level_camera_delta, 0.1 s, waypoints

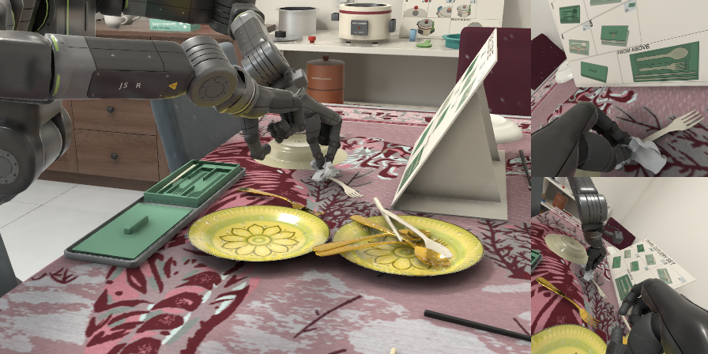R 13 309 1048, 22 94 27, 60 -34 72, 9, tips 18 30 106, 18 64 108, 7 44 74, -10 41 66, -22 39 60. L 113 414 1320, 7 99 -15, -91 0 -42, 0, tips 16 -38 125, 24 -50 126, 6 -47 126, -10 -43 56, -22 -42 51. Base. Camera 1197, 0 32 95, 100 1 0

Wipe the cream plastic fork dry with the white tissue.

R500500500500501501499t500500499i500500500m500500499r500500500l500500500 L525502460500501500500t500487496i498506498m500506497r500500500l501501500 B500500500
